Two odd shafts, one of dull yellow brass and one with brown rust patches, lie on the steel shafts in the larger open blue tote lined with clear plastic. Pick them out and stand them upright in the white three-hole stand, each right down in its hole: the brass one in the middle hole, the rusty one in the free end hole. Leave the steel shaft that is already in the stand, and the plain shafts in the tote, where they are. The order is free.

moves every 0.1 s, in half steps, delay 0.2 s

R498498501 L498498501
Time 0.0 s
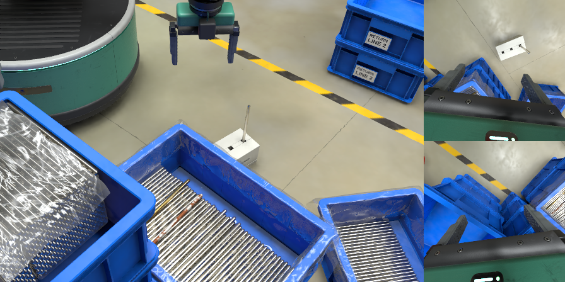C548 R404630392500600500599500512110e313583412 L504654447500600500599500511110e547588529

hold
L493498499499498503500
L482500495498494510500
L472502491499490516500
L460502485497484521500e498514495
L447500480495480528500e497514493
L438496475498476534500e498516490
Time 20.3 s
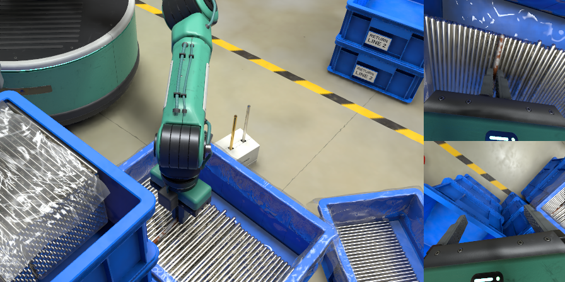C548 R404630392500600500599500512110e313583412 L495694373500600500578500438007e497635466

L500406500
L501396506501504497500
L501404517500508496500
L503430536500518491500
L505456550502526486500
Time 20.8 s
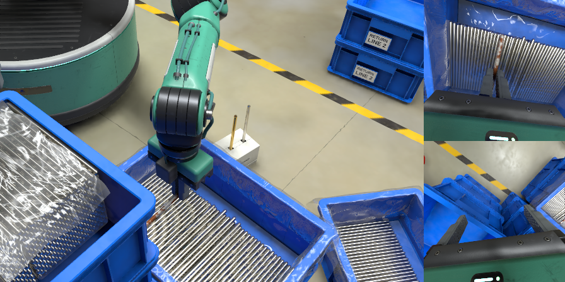C548 R404630392500600500599500512110e313583412 L495673374501600500577499436007e501631466

L507474558503530483500
L507480558503532483500
L507482558501532484500
L507482558501530484500
L507482558501530484500
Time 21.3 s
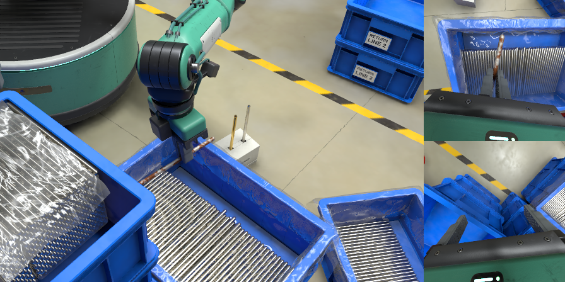C548 R404630392500600500599500512110e313583412 L497663390517599498554489417007e513630478

L507482558504530485500
L507482558504530485500
L506482557501530484500
L507488558501532484500
L507492558501532484500
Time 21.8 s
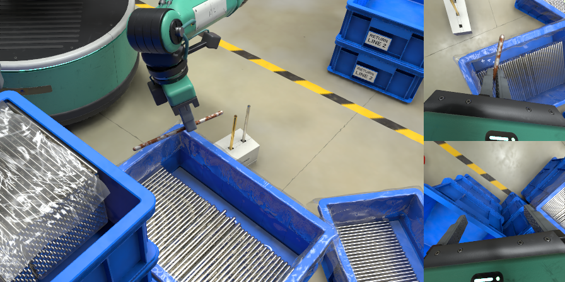C548 R404630392500600500599500512110e313583412 L499659404529595494530485406007e522627488

L505500559501530484500
L505504559501530484500
L508510560501530484500
L508514562501530484500
L507522563503530483500
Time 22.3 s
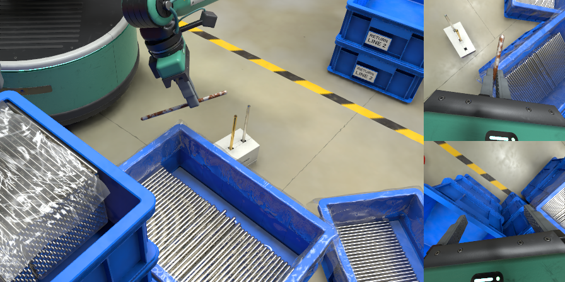C548 R404630392500600500599500512110e313583412 L501659420541590484498484401007e532620502

L507528563503530483500
L507534563501530484500
L506538566501530484500
L506544567501532484500
L506550567501532484500
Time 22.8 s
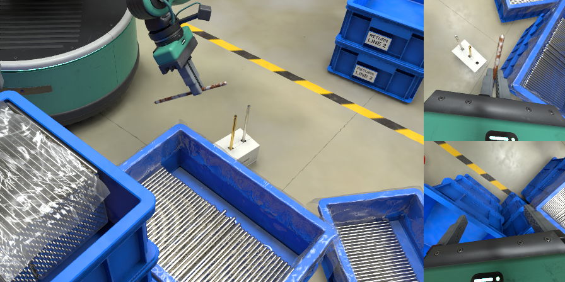C548 R404630393500600500599500512110e313583412 L503667437548583473468488406007e540611517

L506554567501530484500
L506556567501530484500
L506558567501530484500
L507554563502528486500
L503532540502518490500
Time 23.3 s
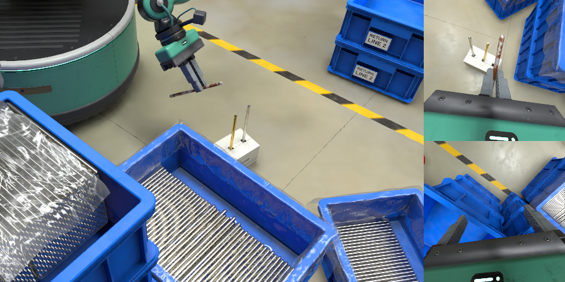C548 R404630392500600500599500512110e313583412 L505682455551576459441496419007e543602529

hold
L500498500500500500500
L499498498
L501498497497502499500
L509500485487506491500
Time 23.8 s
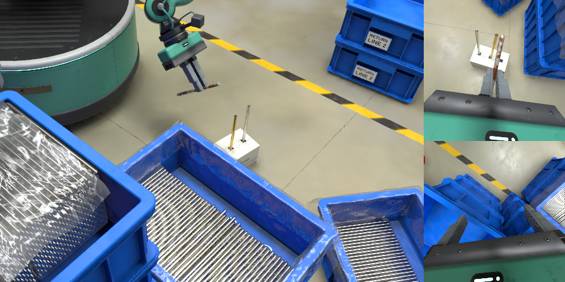C548 R404630392500600500599500512110e313583412 L506689462550573454433500426007e543601533

L516502473479510483500
L518502468473512479500
L517500466473514479500
L516500467473514479500
L516500468473514479500
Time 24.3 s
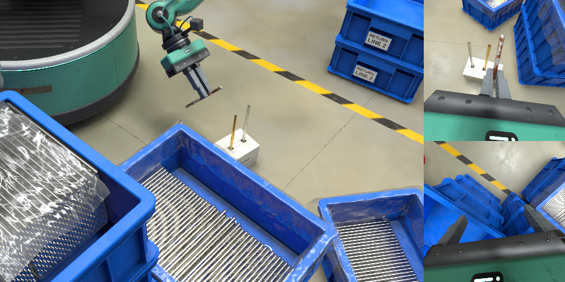C548 R404630393500600500599500512110e313583412 L509689456554558439427497432007e542604533

L516502468473514479500
L516500468473514479500
L515500469473514479500
L515500469473514479500
L515500469473514479500
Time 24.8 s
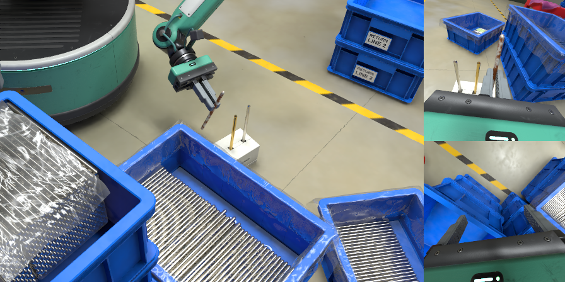C548 R404630392500600500599500512110e313583412 L514690446553527420417497444007e539613534

L514502472473514479500
L510512478479510483500
L507522486487506491500
L503522492494504496500
L499520498e491516491
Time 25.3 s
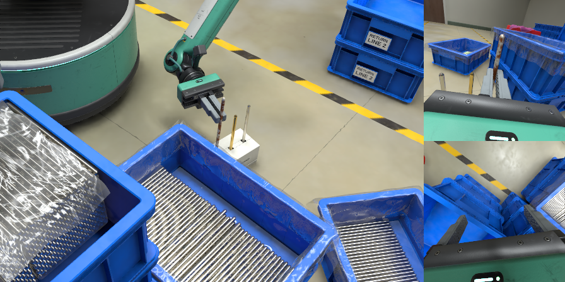C548 R404630392500600500599500512110e313583412 L517693439547502412412500453007e535620532

L498522501e491516491
L501528502e486522493
L500548500e474536492
L500564500e466548489
L498554501e471540489
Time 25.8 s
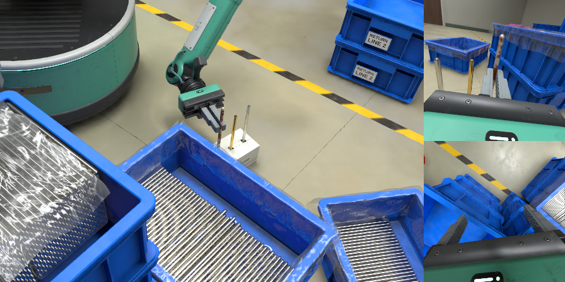C548 R404630392500600500599500512110e313583412 L518701439546500411411500454007e531626530

L499532503
L501512502
hold
hold
L500500500499500498515
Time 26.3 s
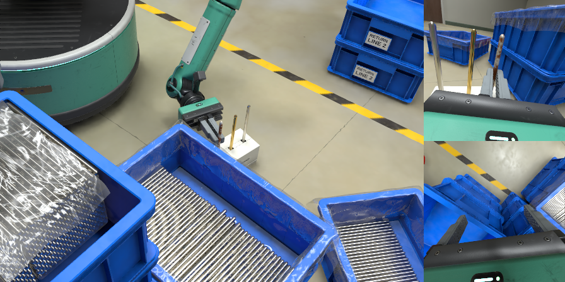C548 R404630393500600500599500512110e313583412 L518711439546501411411500454007e526634528

hold
hold
hold
L492494512
L483490534
L476482548503500501509
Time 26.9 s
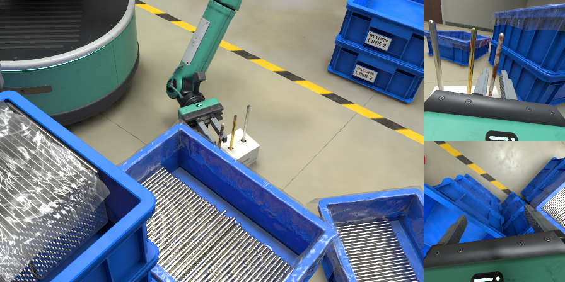C548 R404630392500600500599500512110e313583412 L518711439546500411411500454022e525634528

L474470549506500504500
L478456543512500508520
L485444531519500509500
L488436521523500512520
L488436521525500513500
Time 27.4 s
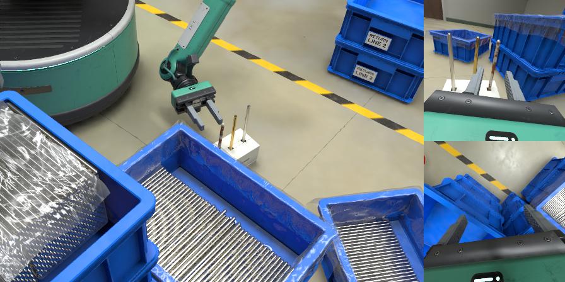C548 R404630393500600500599500512110e313583412 L512705450546506411411500454050e530628534

L490450518519500509500
L495474509509500505500
hold
hold
hold
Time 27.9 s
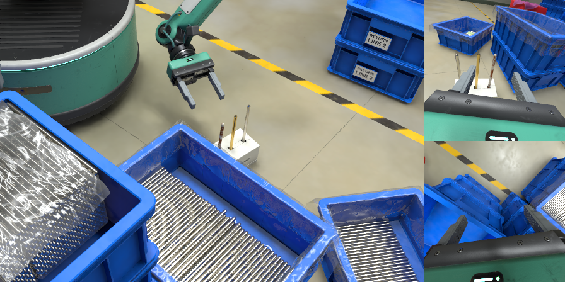C548 R404630392500600500599500512110e313583412 L509692455544527414411500454070e539611537

hold
hold
hold
hold
hold
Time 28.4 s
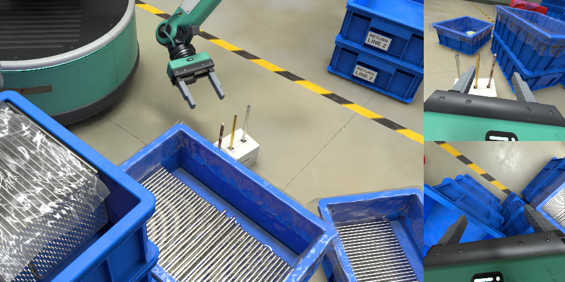C548 R404630393500600500599500512110e313583412 L509692455544526414411500454070e539611537

hold
hold
hold
hold
hold
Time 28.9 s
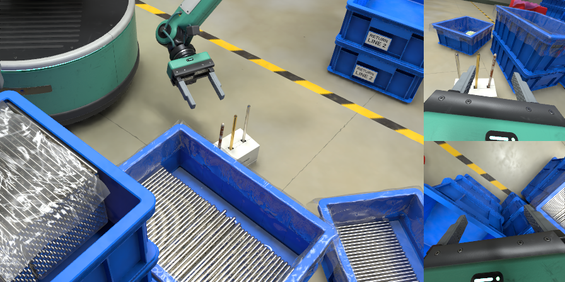C548 R404630393500600500599500512110e313583412 L509692455544526414411500454070e539611537

done
